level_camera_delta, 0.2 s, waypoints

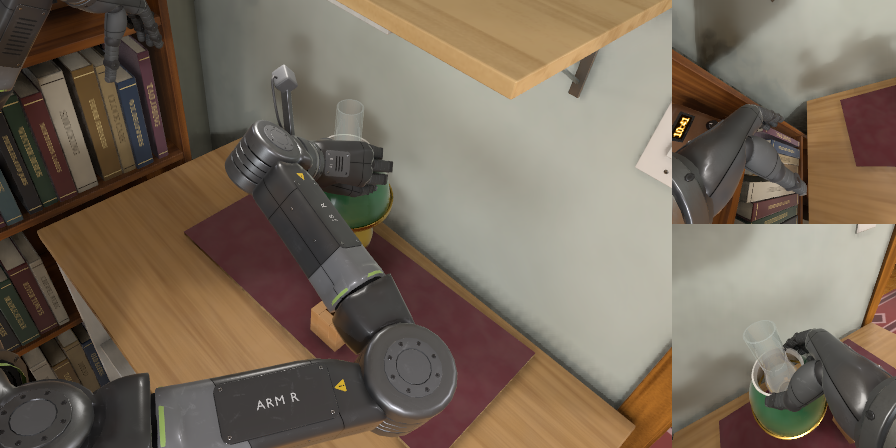R 46 575 696, 2 66 75, 100 0 -3, 81, tips 15 2 124, 21 94 125, 5 101 125, -12 104 122, -28 92 108. L -293 500 831, 0 100 0, -38 0 -93, 96, tips 15 12 123, 21 -106 124, 4 -106 125, -13 -107 122, -28 -104 102. Base. Camera 850, 4 72 69, 100 -5 0

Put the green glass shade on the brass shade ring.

R500499500500500500483t500506500i500497500m499499500 L500500500 B500500500
